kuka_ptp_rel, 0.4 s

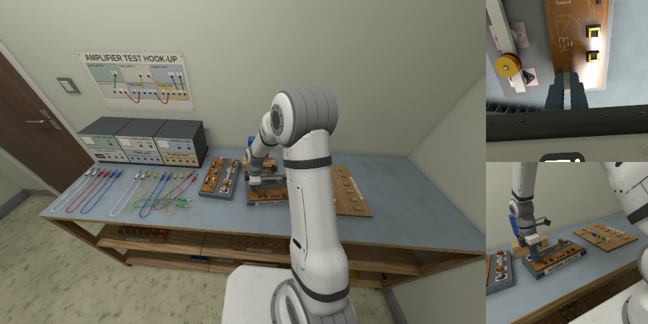R joints -18 31 115 0 34 100, 512 149 64, 0 0 -100, -99 -15 0, 8. Torso joints 531. Base. Camera 6 157 717, 73 6 -68, 9 -100 0

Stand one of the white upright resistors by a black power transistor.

PTP_REL {A1 0.00, A2 0.42, A3 -0.03, A4 0.00, A5 -0.37, A6 0.01}
GRIP(0.3)
